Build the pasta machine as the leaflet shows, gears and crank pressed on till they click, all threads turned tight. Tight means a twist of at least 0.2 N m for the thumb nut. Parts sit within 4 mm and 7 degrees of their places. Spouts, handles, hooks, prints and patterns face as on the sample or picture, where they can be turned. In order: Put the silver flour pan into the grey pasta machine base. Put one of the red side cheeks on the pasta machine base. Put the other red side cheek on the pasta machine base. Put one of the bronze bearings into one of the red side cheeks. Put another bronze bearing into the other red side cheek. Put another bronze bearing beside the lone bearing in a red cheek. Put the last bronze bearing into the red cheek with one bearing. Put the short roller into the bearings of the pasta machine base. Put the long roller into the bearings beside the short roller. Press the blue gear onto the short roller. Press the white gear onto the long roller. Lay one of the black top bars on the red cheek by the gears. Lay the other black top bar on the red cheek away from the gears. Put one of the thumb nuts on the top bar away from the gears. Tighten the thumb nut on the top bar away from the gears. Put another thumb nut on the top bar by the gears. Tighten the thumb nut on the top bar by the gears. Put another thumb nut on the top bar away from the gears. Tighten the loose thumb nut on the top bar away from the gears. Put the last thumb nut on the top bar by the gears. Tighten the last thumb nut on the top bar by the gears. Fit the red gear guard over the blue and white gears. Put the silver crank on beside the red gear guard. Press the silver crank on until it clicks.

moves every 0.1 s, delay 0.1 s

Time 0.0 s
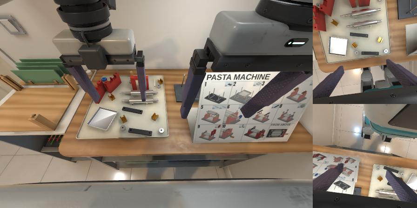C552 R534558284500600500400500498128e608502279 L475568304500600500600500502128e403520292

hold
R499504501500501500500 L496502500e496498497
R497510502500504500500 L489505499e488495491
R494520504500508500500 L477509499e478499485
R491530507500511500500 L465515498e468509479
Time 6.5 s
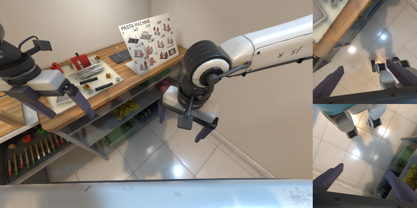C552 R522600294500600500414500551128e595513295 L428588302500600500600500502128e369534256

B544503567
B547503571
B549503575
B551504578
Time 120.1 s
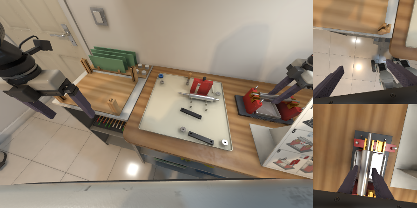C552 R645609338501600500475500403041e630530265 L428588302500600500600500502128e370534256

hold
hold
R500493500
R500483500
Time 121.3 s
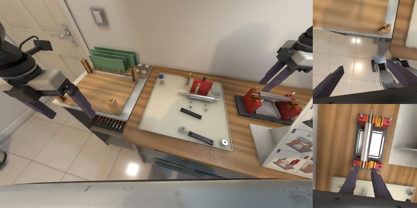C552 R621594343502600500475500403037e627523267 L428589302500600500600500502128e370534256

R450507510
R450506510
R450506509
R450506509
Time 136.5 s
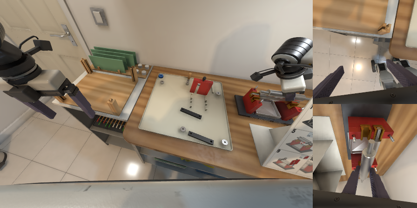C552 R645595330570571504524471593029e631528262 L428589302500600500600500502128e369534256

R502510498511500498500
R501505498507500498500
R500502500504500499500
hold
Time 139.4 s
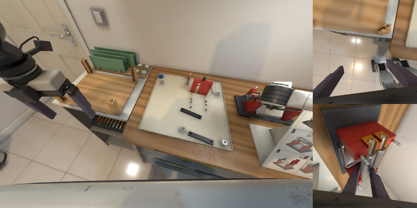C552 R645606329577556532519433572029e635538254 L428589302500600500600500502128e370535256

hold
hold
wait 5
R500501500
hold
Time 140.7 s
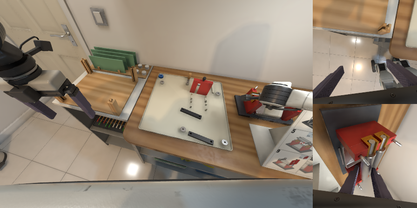C552 R645606329577556531519434572037e635538254 L428589302500600500600500501128e370535256

R495490499490500503500 L477500515500510500460
R496488500486500503500 L469500520500513500500
R496485501484500504500 L464500523500516500460
R495483501483500505500 L462500525501517501460
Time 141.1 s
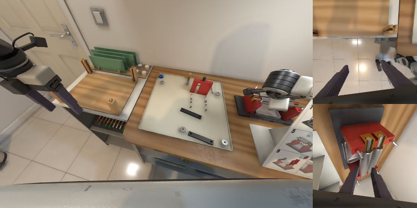C552 R643602329574564521522447582037e635536256 L417589309501600499599499484089e368536253

R494479502482500505500 L461500525501517501460
R490476502483500505500 L462500525500517500466
R476480497488501507500 L462501525500517500500
R462488489493501509500e493489510 L461501525501517501500
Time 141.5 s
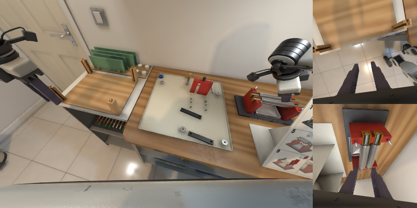C552 R639592329568573504525472593037e631531262 L400589320501600499591498460037e368536253

R454495483498502510500e496490505 L461500525501518501500e505497508
R450499481500503510500e497495504 L462499525501518501500
R449500481501503510500e497497505 L462499526501517501500
R448501480501503511500 L462500526501517501500
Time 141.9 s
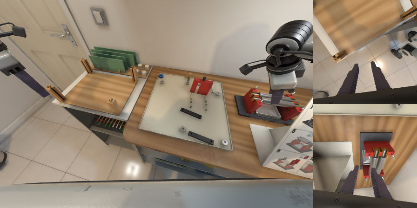C552 R621590323558581500531479593037e629527266 L385589329501600499580499439037e370535257

R448501480501503511500 L463500525501517501500
R448501480501503511500 L467500523501516501500
R448501480501504512500 L475500518501512501500
R447501480500504512500e494495509 L484499512501507501500
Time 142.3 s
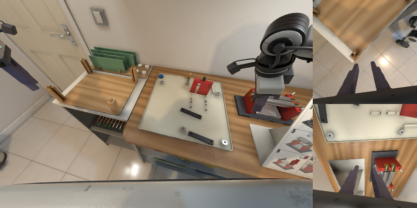C552 R596590313543590499538483591037e627526269 L367589340501600499560498420037e375535266

R447500480500503512500e491493511 L493499506501503501500
R447500480501503511500e490493512 L498500502501501501500
R447500480501504511500e489493513
R447500480501504512500
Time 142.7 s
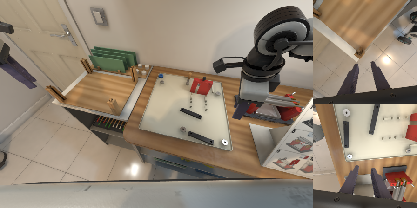C552 R573589305528596499544489589037e623523274 L364589343500600500557500418037e377534270

R447500481501503512500
R447500481501503512500
R448500481501503512500
R451499482501503511500e482494515
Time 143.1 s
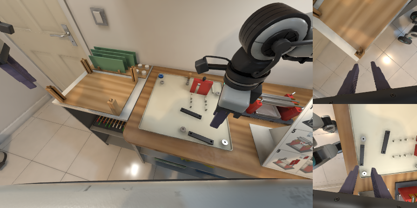C552 R550589296511599500549495587037e617520280 L364589343500600500557500418037e377534270

R463499487500502509500e487494510
R476500492500502506500
R488501496
hold
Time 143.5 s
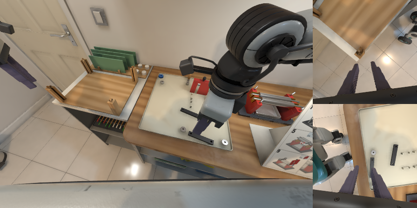C552 R536588291501600500552499585037e611518286 L364589343500600500557500418037e377534270

R499500500500500501500
hold
hold
B500500494
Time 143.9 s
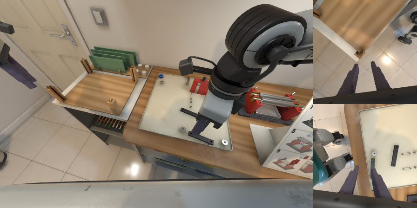C552 R536588291500600500552500585037e610518286 L364589343500600500557500418037e377534270

B500500485
B500500474
L502499501 B500500464
B500500455
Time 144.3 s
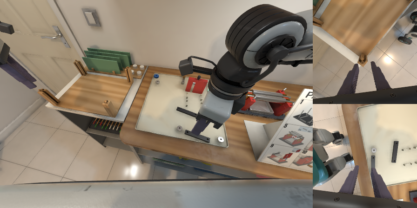C552 R536589291500600500552500585037e609518287 L364589343500600500557500418037e376534268

R501500500 L501500501 B500500447
L500500501 B500500439
L501500501 B500500433
B500500428
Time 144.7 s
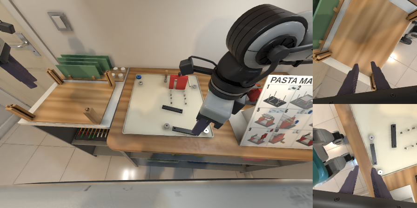C552 R536589291500600500552500585037e609518288 L365589343500600500557500418037e376534267

B500500424
B500500422
B500500422
B500500424
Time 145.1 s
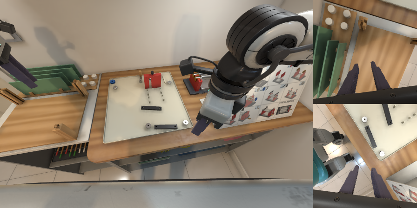C552 R536589291500600500552500585037e608518289 L365589343500600500557500418037e376534266

B500500426
B500500430
B500500435
B500500441
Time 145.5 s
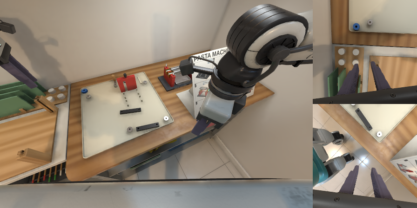C552 R536589291500600500552500585037e609518288 L365589343500600500557500418037e376534267

B500500449
L499500500 B500500458
L499500499 B500500468
L499500499 B500500478
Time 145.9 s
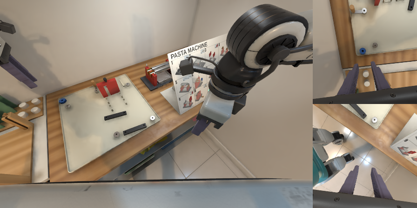C552 R536589291500600500552500585037e610518287 L365589343500600500557500418037e376534269

R499500500 B500500489
L498500499
hold
hold
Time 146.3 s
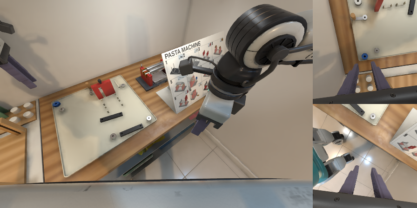C552 R536589291500600500552500585037e610518286 L364589343500600500557500418037e377534270

hold
L500507500
L500515500
L501528501
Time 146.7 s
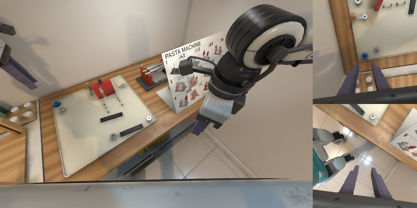C552 R536589291500600500552500585037e610518286 L364591343500600500557500418037e377534270

L502538502
L502543502
L501541502500501500500
L501531501
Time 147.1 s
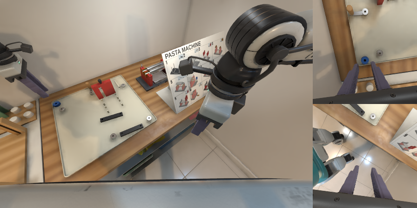C552 R536589291500600500552500585037e610518286 L365607343500600500557500418037e376540269

L501519500
L501509500
hold
hold
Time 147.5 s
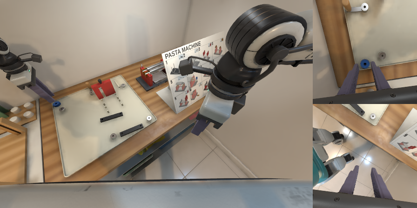C552 R536589291500600500552500585037e610518286 L365615343500600500556500417037e377544269

hold
L499506500
L499514500
L499521499
L500523500e501504500
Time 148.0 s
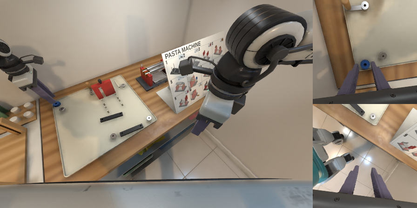C552 R536589291500600500552500585037e610518286 L365618343500600500556500417037e377545270

L500519500
L500512500
L500506500
L500502500
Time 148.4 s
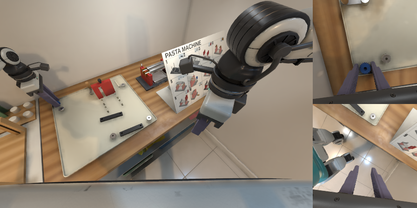C552 R536588291500600500552500585037e610518286 L365625343500600500556500417037e377546270

hold
hold
L500500500500500501463
hold
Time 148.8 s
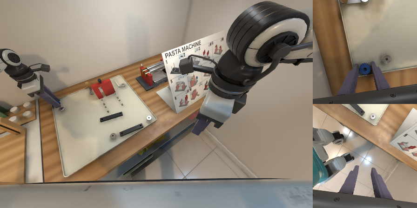C552 R536588291500600500552500585037e610518286 L365626343500600500556500417037e377547270

hold
hold
hold
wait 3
L500492500
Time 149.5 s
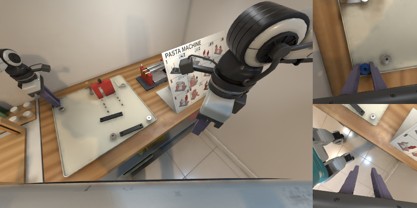C552 R536588291500600500552500585037e610518286 L365626343499600500556500417029e377547270

L501483500
L509474496
L519469491
L531475484
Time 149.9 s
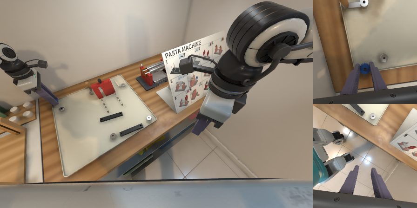C552 R536588291500600500552500585037e610518286 L366619343499600500556500417029e376544268

L541484479
L545489478
L546489478
L546489478
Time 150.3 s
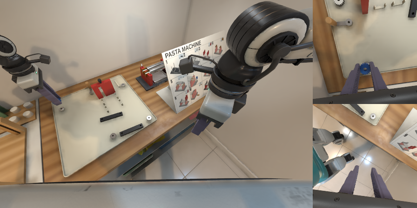C552 R536588291500600500552500585037e610518286 L383610335499600501556501417029e371542260

L545489478e497494494
L546489478
L546490477
L546490477
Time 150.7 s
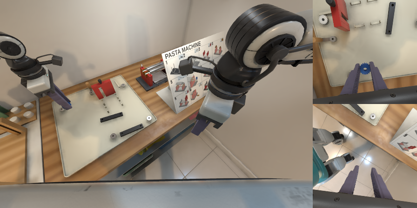C552 R536589291500600500552500585037e610518286 L403606325499600501556501417029e370541257

L546489478
L546489478
L546489478
Re499500500 L546489478e510494518
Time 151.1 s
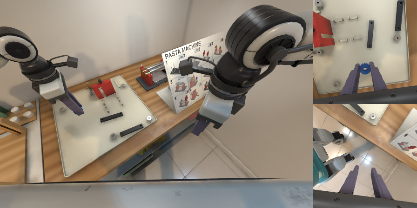C552 R536589291500600500552500585037e610518286 L423601315499600500556501417029e372540261

L546489478e511493521
L545488479e516492525
L545489479
L545489478
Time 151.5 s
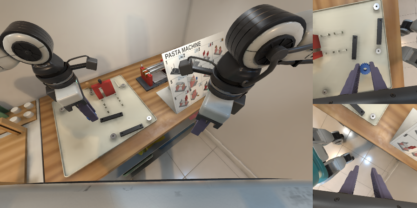C552 R536588291500600500552500585037e610518286 L443596306499600500556501417029e377537271

L545488478
L544489478
L541490480
L531493486
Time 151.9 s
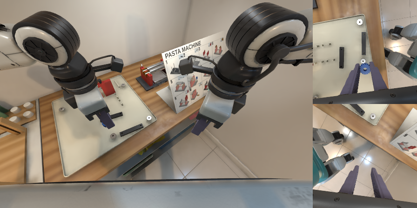C552 R536588291500600500552500585037e610518286 L460591297499600500556501417029e390533284

L519496491
L509498496
L503499499500500499500
L500500500
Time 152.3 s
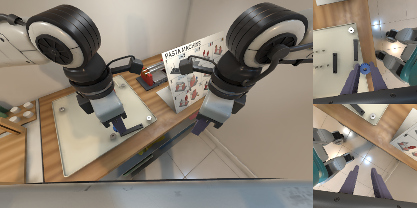C552 R536588291500600500552500585037e610518286 L472589291499600500556500417029e398531291

hold
hold
L500500500
B500500498
B500500491
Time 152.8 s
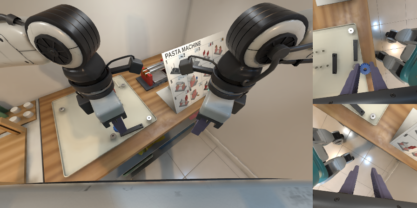C552 R536588291500600500552500585037e610518286 L472589291500600500556500417029e398531290

B500500480
B500500469
R501500500 B500500459
L501500500 B500500450
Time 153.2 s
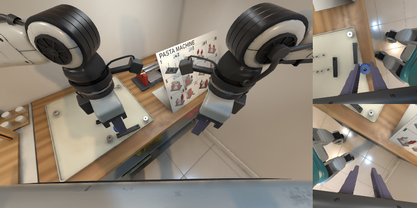C552 R536588291500600500552500585037e610518286 L472589291500600500556500417029e398531290

B500500442
B500500436
B500500431
B500500426
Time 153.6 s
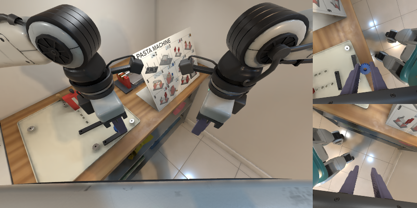C552 R536588291500600500552500585037e611518285 L472589291500600500556500417029e398531291

R501500499 B500500423
B500500422
B500500422
B500500424
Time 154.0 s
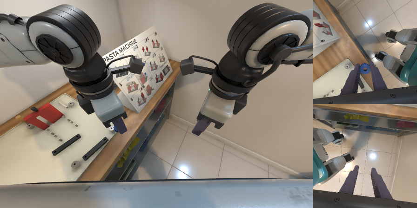C552 R536588291500600500552500585037e611518285 L472589291500600500556500417029e398531291

B500500427
B500500432
B500500438
R499500500 B500500445
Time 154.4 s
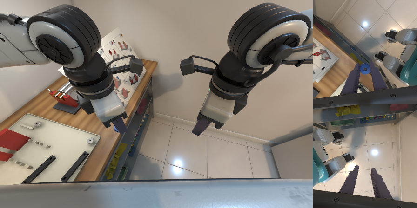C552 R536588291500600500552500585037e611518285 L472589291500600500556500417029e398531291

B500500452
B500500461
B500500472
B500500483
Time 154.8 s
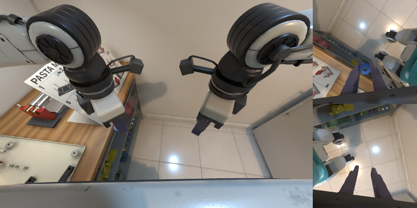C552 R536588291500600500552500585037e611518285 L472589291500600500556500417029e398531291

R499500501 L499500500 B500500492
B506500495
B516500492
B529500486
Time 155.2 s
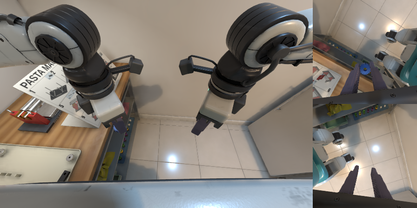C552 R536588291500600500552500585037e611518286 L472588291500600500556500417029e398531292

B540499479
B549499473
B556498469
B561498467
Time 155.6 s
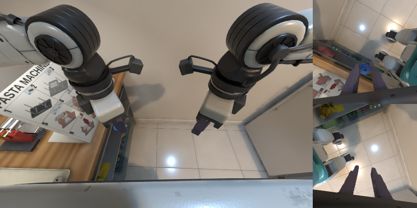C552 R536588291500600500552500585037e610518286 L472588291500600500556500417029e398531291

B564498466
B563498467
B560498468
B554499471
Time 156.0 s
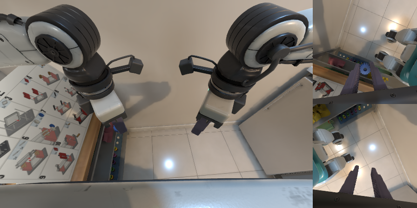C552 R536588291500600500552500585037e611518285 L472589291500600500556500417029e398531290

B547499474
B538499479
B527499486
B514500493
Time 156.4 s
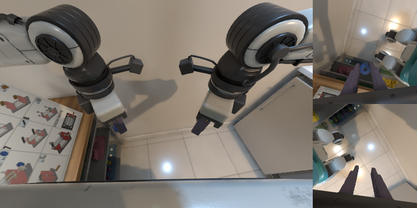C552 R536588291500600500552500585037e611518285 L472589291500600500556500417029e398531290

hold
B499500505
B500500512
B501500519
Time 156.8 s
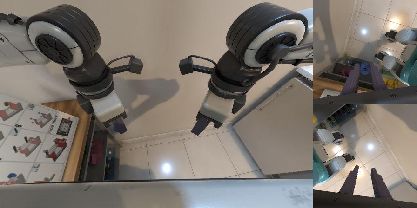C552 R536588291500600500552500585037e610518286 L472589291500600500556500417029e398531290

B502500525
L499500500 B502500531
B502500536
R499500500 L499500500 B503500542
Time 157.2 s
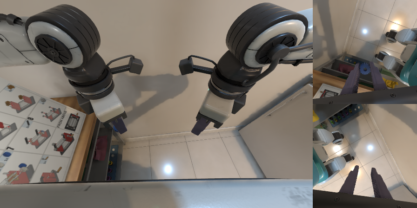C552 R536588291500600500552500585037e610518286 L472589291500600500556500417029e398531291

B503500548
B503500553
B503500558
L500500499 B503500562
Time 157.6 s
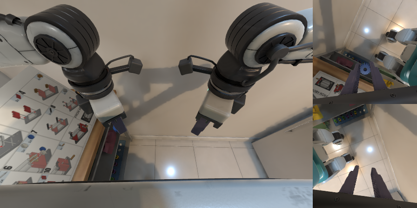C552 R535588291500600500552500585037e610518286 L472589291500600500556500417029e397531290

B503501566
B503501570
R499500500 B504500574
B504500577
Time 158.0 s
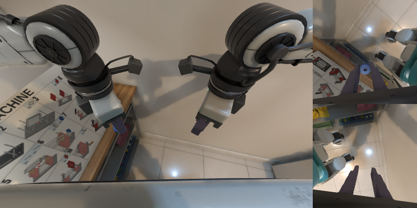C552 R535588291500600500552500585037e610518286 L472589291500600500556500417029e397531290

B504500579
B504500580
L499500500500499500500 B504500582
B504501583
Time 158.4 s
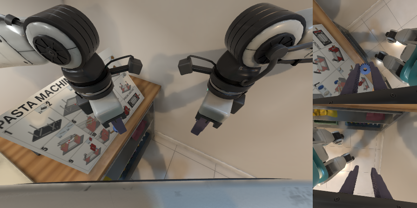C552 R535588291500600500552500585037e610518286 L472589291500600500556500417029e397531290

B504501583
B504500583
B504500583
B504500582
